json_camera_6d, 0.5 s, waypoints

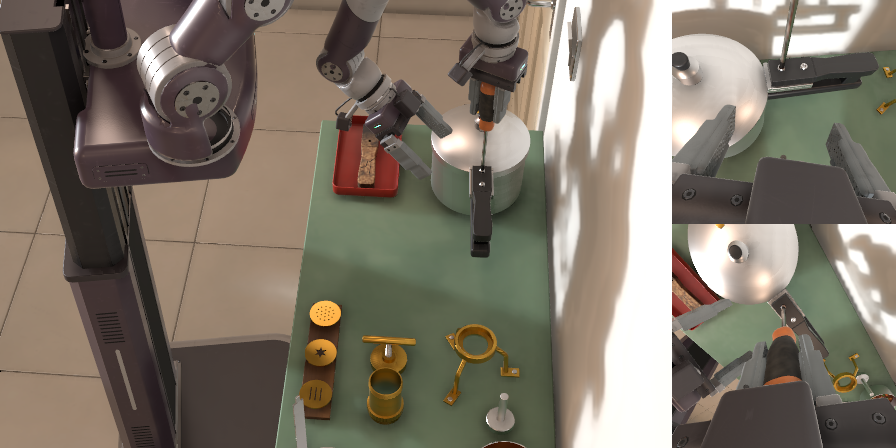R 242 -184 1780, 3 65 76, 86 37 -35, 30. L 162 -124 1888, 69 65 32, -39 71 -59, 93. Base. Camera 1534, -2 -65 -76
{"right": {"position": [0.242, -0.184, 1.780], "rotation": [0.509, -0.662, 0.550, 0.861, 0.369, -0.351], "gripper": 0.030}, "left": {"position": [0.162, -0.124, 1.888], "rotation": [0.603, -0.283, -0.746, -0.393, 0.709, -0.586], "gripper": 0.093}, "base": [0.000, 0.000, 0.000]}

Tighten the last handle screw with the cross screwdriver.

{"right": {"position": [0.240, -0.183, 1.783], "rotation": [0.989, 0.096, -0.110, -0.144, 0.754, -0.640], "gripper": 0.021}, "left": {"position": [0.162, -0.124, 1.888], "rotation": [0.603, -0.282, -0.746, -0.393, 0.709, -0.585], "gripper": 0.093}, "base": [0.000, 0.000, 0.000]}
